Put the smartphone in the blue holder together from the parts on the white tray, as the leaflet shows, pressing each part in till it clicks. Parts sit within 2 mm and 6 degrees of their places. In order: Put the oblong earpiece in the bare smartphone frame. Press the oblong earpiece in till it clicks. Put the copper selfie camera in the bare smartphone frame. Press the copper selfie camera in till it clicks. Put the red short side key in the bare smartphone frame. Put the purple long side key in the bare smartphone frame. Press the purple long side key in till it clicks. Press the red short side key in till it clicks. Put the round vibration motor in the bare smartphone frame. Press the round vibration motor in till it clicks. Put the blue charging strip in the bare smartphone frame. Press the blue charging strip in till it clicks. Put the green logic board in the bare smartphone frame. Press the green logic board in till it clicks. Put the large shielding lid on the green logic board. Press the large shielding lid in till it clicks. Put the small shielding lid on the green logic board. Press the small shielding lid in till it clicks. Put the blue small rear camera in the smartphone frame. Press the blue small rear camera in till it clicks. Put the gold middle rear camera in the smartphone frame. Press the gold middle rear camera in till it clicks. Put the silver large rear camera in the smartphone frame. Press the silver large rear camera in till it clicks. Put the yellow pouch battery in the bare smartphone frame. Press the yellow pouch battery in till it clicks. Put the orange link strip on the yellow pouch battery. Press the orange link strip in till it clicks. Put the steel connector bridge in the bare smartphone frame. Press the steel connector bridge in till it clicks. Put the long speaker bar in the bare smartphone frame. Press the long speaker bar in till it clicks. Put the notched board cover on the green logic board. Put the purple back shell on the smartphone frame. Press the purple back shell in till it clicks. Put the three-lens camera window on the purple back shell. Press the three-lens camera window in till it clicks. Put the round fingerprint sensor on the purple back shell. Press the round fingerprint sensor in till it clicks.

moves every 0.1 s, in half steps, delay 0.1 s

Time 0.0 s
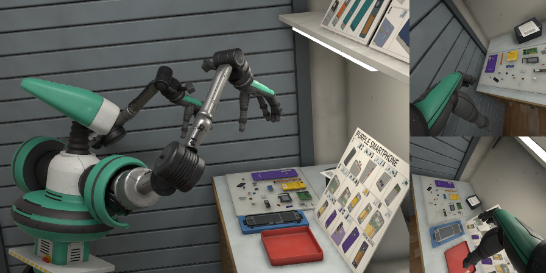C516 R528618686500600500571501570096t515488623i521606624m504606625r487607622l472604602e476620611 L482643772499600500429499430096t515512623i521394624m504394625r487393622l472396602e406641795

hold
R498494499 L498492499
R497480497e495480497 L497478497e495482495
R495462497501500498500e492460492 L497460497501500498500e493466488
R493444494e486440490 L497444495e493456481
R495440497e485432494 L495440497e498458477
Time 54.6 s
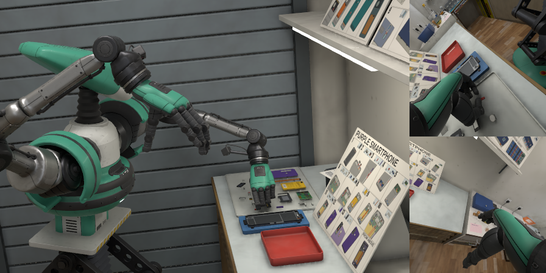C516 R480590549499600500597501476096t515488623i521606624m504606625r487607622l472604602e384584558 L527699732500600506499494600001t518465606i519441608m506456574r490460566l478461559e461626792

L499480501489472501500
L500488503493482499500
hold
hold
hold
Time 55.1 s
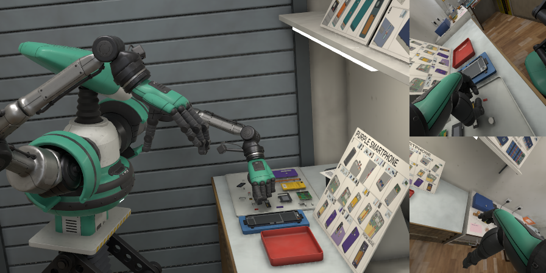C516 R480590549499600500597501475096t515488623i521606624m504606625r487607622l472604602e384584558 L527696732500600500483500599001t518465606i519441608m506456574r490460566l478461559e456624795

L500506500500508500500t500501500i500499500
L500512500500516500500
L500516500500522500500
L501518501500522500500
L501520501500526500500
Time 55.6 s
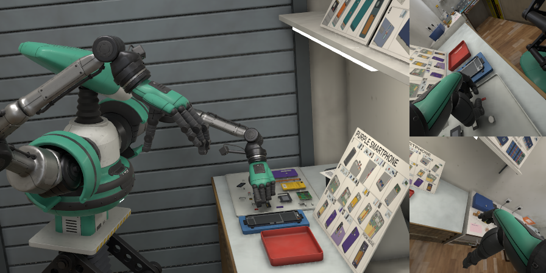C516 R480590549499600500597501475096t515488623i521606624m504606625r487607622l472604602e384584558 L527699732500600500495500600002t517466606i519440608m506456574r490460566l478461559e458625794

L501520501500528500500
L500516500500524500500
L500512500500516500500
L500506500500508500500
hold
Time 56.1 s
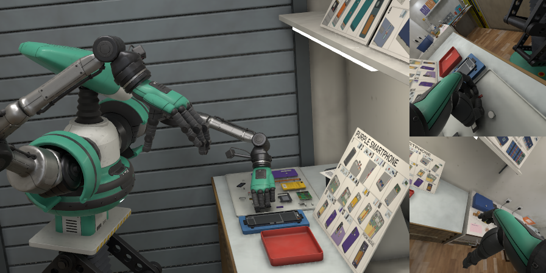C516 R480590549499600500597501476096t515488623i521606624m504606625r487607622l472604602e384584558 L527703732500600500514500599002t517466606i519440608m506456574r490460566l478461559e464627791

Li499500500
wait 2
L497502503
L494502503t500498500i500502501
Lt500495500i500504501
Lt500496500i500504500
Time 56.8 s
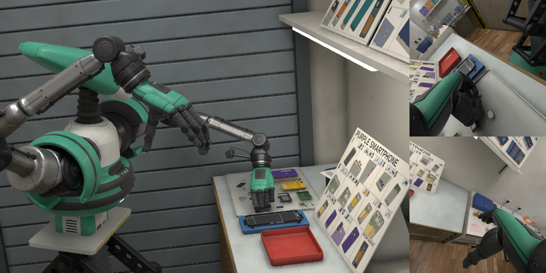C516 R480590549499600500597501475096t515488623i521606624m504606625r487607622l472604602e384584558 L527703733500600500514500599001t517465606i518441608m507456574r490460566l478461559e463627791

Lt500497500i501505500
Li501505500
Lt500499500i501505500
L499502504t500502500i500501500
L499500504t500499498i500502498m500500499r500500499
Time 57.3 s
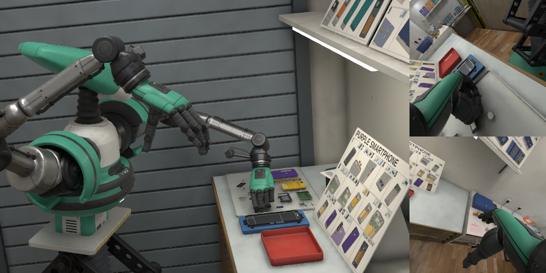C516 R480590549499600500597501475096t515488623i521606624m504606625r487607622l472604602e384584558 L526703732500600500514500599000t517461607i519446608m507456574r490460566l478461559e463627791

L497496503500502500500t500497498i500503498m500500497r500500497l501500497
L489494501500514500500
L479492497500528500500m500500497r500500497
L473498494500536500500i501504498m500500497r500500497l501499498
L474504496500536500500t501498499i501503498m500500497l500499498
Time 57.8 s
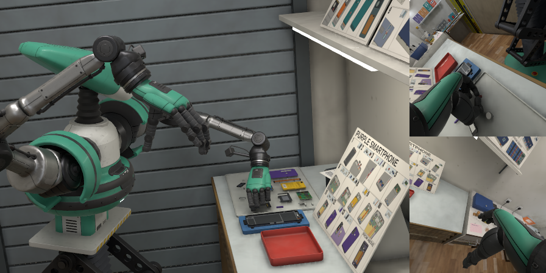C516 R480590549499600500597501476096t515488623i521606624m504606625r487607622l472604602e384584558 L523702733500600500526500596000t517462606i519446608m507456571r490460562l479461556e463627791

L483508498500524500500i500502499m500500497r500499498
L493506499i500502499
L499504501t500498499
hold
Lt500499500i500501500
Lt500501500i500499500
Lt500502500i500498500
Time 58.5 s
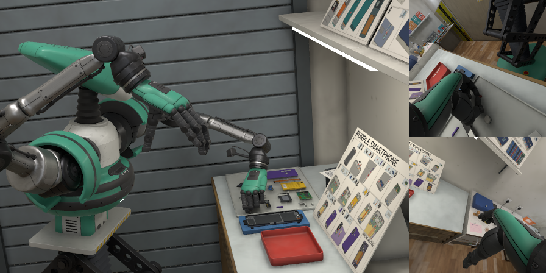C516 R480590549499600500597501475096t515488623i521606624m504606625r487607622l472604602e384584558 L521703732500600500540500592000t518462606i519446608m507456567r490459560l479460554e465628790

Lt500503500i500497500
Lt500503500i499497500
Lt500501500i499497501
Li499497501
hold
L499496499i499497502
L499490499i499497502
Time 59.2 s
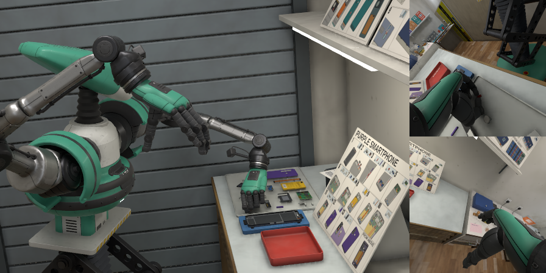C516 R480590549499600500597501476096t515488623i521606624m504606625r487607622l472604602e384584558 L521703732500600500539500592000t517465606i519443607m507456567r490459560l479460554e465628790

L500484500
L500478500m500500502r500500502l500500502
L500476500i500500499r500502503
L500476500m500500502r500502503
L500484500m500500502r500500502l500500502
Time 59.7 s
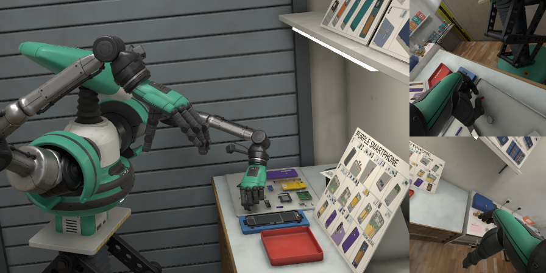C516 R480590549499600500597501475096t515488623i521606624m504606625r487607622l472604602e384584558 L520699732500600500539500592001t518465606i518441608m507456569r491460562l479460556e464627791

Lm500500502r500500502
L500500500m500500502l500500502
Lm499500502r500500502
Lt500504500i500497500m499500502l501501502
L500498500501492501500m500500502
L500498500502484504500m500500502
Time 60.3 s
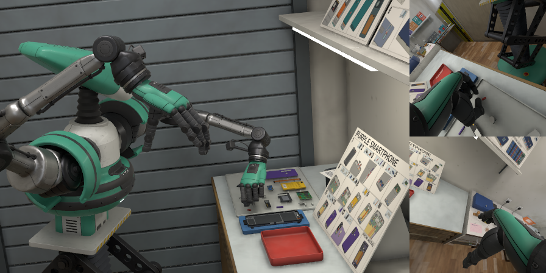C516 R480590549499600500597501475096t515488623i521606624m504606625r487607622l472604602e384584558 L520697732500600500539500592002t518466606i518440608m506457572r491460566l479460559e463627791

L501498501500474506500
L500498503502468507500
L500498503502462507500
L499500501502462507500
L499500501500462508500
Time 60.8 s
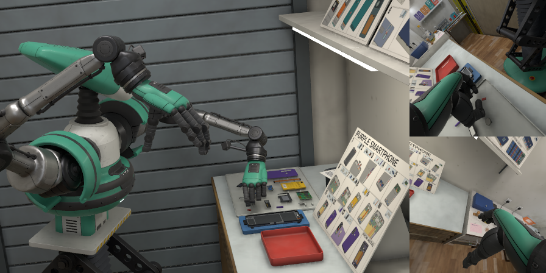C516 R480590549499600500597501475096t515488623i521606624m504606625r487607622l472604602e384584558 L520697733495600501517500599007t517469606i518438608m506457574r491460566l479461560e460626793

L500500503500462508500
L500500503499462507500
L500500503499462507500
L499500504498462509500
L499500504498462509500
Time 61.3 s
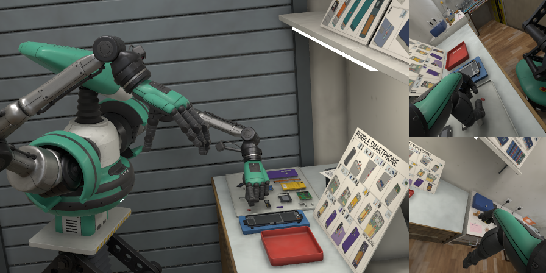C516 R480590549499600500597501476096t515488623i521606624m504606625r487607622l472604602e384584558 L520697733488599498484500599007t517469606i518438608m506457574r491460566l479461560e455624795

L500502503496464507500
L500502503496464507500
L500502503496462507500
L500502503497462506500
L499502501495462506500
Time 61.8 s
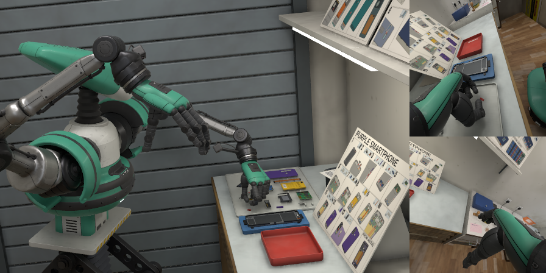C516 R480590549499600500597501475096t515488623i521606624m504606625r487607622l472604602e384584558 L520697734483598491452500588007t517469606i518438608m506457574r491460566l479461560e450621797

L499502501495462506500
L499502501495464506500e478496507
L500500503495464506500
L501500501493462505500
L499500501493464505500
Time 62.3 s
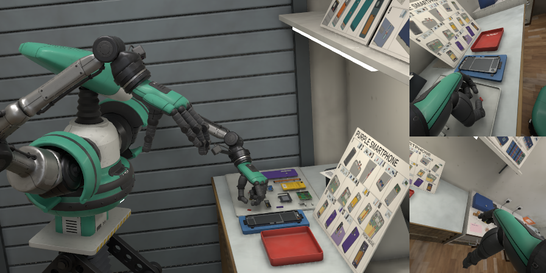C516 R480590549499600500597501476096t515488623i521606624m504606625r487607622l472604602e384584558 L520698734482596481426500568007t517469606i518438608m506457574r491460566l479461560e444620798

L499502501494470503500
L499502501497478503500
L500500500499488501500
hold
hold
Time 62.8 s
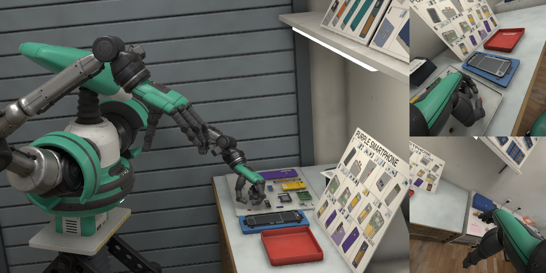C516 R480590549499600500597501475096t515488623i521606624m504606625r487607622l472604602e384584558 L520698734485595473413500548007t517469606i518438608m506457574r491460566l479461560e441617799

hold
L500510500
L500518500
L500522500
L501518499
L500514500
